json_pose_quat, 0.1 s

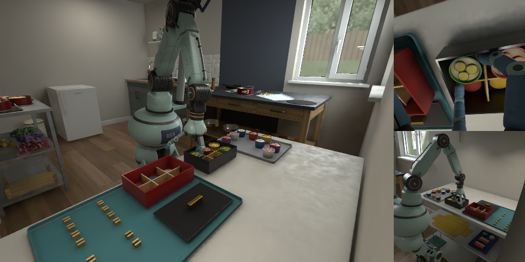R 364 -141 839, -5 -7 -100, 68 73 -9, 113, tips 0 -111 126, 35 20 147, -36 21 146. Base. Camera 882 -679 1194, -64 69 -33, 73 68 0
{"arm": {"position": [0.364, -0.141, 0.839], "rotation": [0.011, -0.366, -0.929, 0.044], "gripper": 0.113, "thumb": [0.000, -0.111, 0.126], "index": [0.035, 0.020, 0.147], "middle": [-0.036, 0.021, 0.146]}, "base": [0.000, 0.000, 0.000]}

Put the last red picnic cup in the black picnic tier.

{"arm": {"position": [0.364, -0.140, 0.854], "rotation": [0.011, -0.364, -0.930, 0.044], "thumb": [0.000, -0.112, 0.126], "index": [0.036, 0.020, 0.146]}}
